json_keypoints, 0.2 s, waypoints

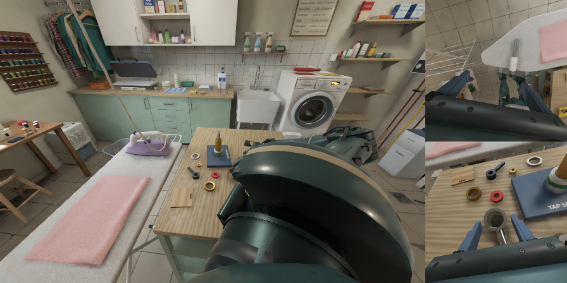R 251 -584 48, 61 42 -68, 56 -83 -1, 63. L 436 321 427, 0 0 -100, 0 -100 0, 110. Base. Head -58 33. Camera 76 -76 565, 44 -71 -55, -85 -53 0
{"right": {"points": [178.2, -634.3, 129.4, 227.6, -549.3, 48.9, 274.2, -618.4, 47.8]}, "left": {"points": [435.9, 321.4, 547.5, 436.0, 256.5, 427.4, 435.9, 386.5, 427.5]}, "base": [0.0, 0.0, 0.000], "head": [-1.017, 0.580]}

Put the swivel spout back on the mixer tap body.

{"right": {"points": [189.6, -625.8, 115.6, 239.0, -541.0, 34.9, 285.6, -610.2, 33.9]}, "left": {"points": [435.8, 321.5, 547.4, 435.8, 256.6, 427.4, 435.7, 386.6, 427.5]}}
